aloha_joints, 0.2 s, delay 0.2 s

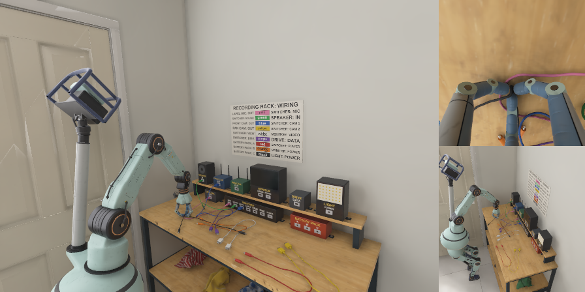R joints -17 27 104 -4 40 47, 448 148 4, 0 0 -100, 90 -44 0, 9, tips 0 -13 134, 11 6 134, -10 6 134. Torso joints 233. Base. Camera -331 -901 628, 72 68 -15, 68 -73 -5
[-0.305, 0.471, 1.810, -0.077, 0.700, 0.820, 0.06, 0.000, -0.013, 0.134, 0.011, 0.006, 0.134, -0.010, 0.006, 0.134, 0.233, 0.000, 0.000, 0.000]

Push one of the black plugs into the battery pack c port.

[-0.305, 0.471, 1.810, -0.077, 0.699, 0.820, 0.52, 0.000, -0.047, 0.139, 0.036, 0.021, 0.141, -0.044, 0.025, 0.141, 0.233, 0.000, 0.000, 0.000]
